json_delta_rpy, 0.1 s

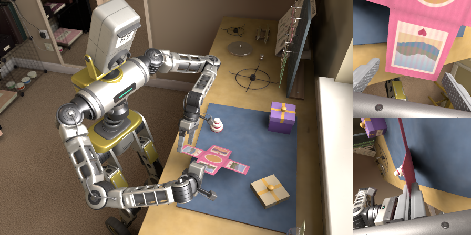R 483 9 144, -19 84 -50, 11 -49 -86, 1. L 330 90 95, 11 -49 -87, 18 -85 50, 107. Base. Camera 854 -546 1073, -47 54 -70, 78 63 -5

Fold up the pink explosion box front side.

{"right": {"position": {"x": 1.2, "y": 1.0, "z": -4.4}, "rotation": {"roll": -1.8, "pitch": 0.5, "yaw": 0.8}, "grip": 0.03}, "left": {"position": {"x": -1.9, "y": 0.5, "z": 0.7}, "rotation": {"roll": 2.3, "pitch": 0.4, "yaw": 0.5}}}
